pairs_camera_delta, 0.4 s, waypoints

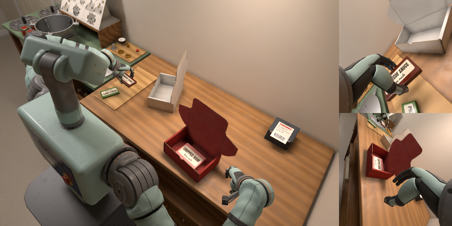R 215 251 877, -4 60 80, -4 -80 60, 43, tips 12 11 104, 18 67 106, 3 67 105. L -232 -184 1336, -2 65 76, -72 52 -47, 53, tips 13 -6 104, 18 -71 106, 3 -71 105. Base. Camera 1005, 4 -67 -75

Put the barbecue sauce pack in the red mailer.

R: position x=+1 y=+0 z=+0 grip=+1 thumb thumb_x=+0 thumb_y=+0 thumb_z=+0 middle middle_x=+0 middle_y=+0 middle_z=+0 | L: position x=+56 y=+98 z=-89 rotation rx=+0.0 ry=+0.2 rz=+0.4 grip=-15 thumb thumb_x=+1 thumb_y=-15 thumb_z=-1 index index_x=+0 index_y=+9 index_z=+0 middle middle_x=+0 middle_y=+6 middle_z=-1 | base forward=+0 left=+0 turn_left=+0.0
